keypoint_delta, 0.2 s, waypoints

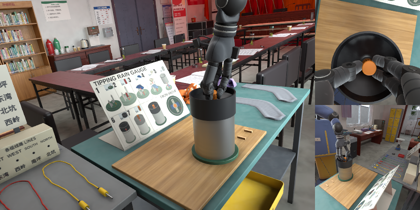R 142 229 670, -18 97 18, 61 -4 80, 17, tips 0 -20 176, 15 19 178, -15 20 178. Camera 456, -4 35 94, 99 12 0

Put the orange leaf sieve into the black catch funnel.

R500505499508499512490501488t500509497i500495498m500492497
